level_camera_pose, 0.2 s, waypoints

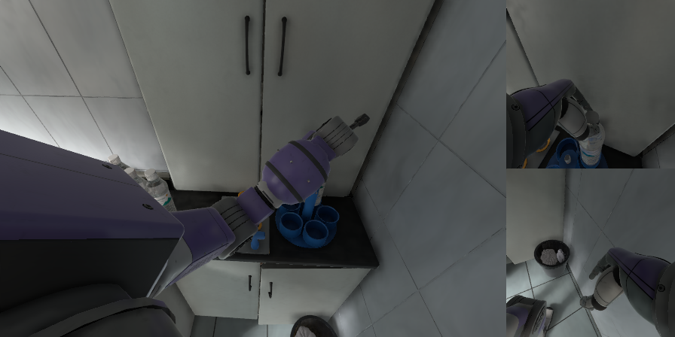R 248 840 -143, -28 96 5, 80 20 57, 25, tips 15 19 125, 15 75 126, 7 44 74, -10 40 66. L 219 381 525, 47 83 30, 54 0 -84, 13, tips 14 -26 124, 15 -65 125, 7 -45 62, -10 -44 55. Base. Head 40 40. Camera 1445, 0 64 76, 100 0 0
R562710214472596505580520557025t500500500i500500500m500500500r500500500 L555595381547583530554500416013t500500500i500500500m500500500r500500500 B500500500 E500500

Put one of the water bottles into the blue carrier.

Rr500500499 L555599381548582530554499416000t507465486i507535484 B501500500
